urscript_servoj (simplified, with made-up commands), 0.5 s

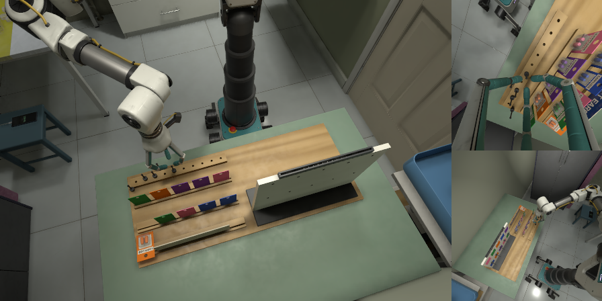R joints 65 65 -85 120 71 -79 47, 474 -309 100, 0 1 -100, 99 15 1, 23, tips 0 -18 199, 15 9 199, -16 9 199. Torso joints 456. Base. Camera 851 -149 889, -44 3 -90, 13 99 -4
servoj([1.1349, 1.1414, -1.4852, 2.0929, 1.2465, -1.3861, 0.8246])
rq_move(221)
set_thumb([0.000, -0.018, 0.199])
set_index([0.015, 0.009, 0.199])
set_middle([-0.016, 0.009, 0.199])
set_torso([0.456])
set_base([0.000, 0.000, 0.0000])

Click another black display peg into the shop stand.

servoj([1.1254, 1.1283, -1.4908, 2.0735, 1.2426, -1.3844, 0.8194])
set_thumb([0.000, -0.017, 0.199])
set_index([0.016, 0.009, 0.199])
set_base([0.000, 0.000, 0.0002])
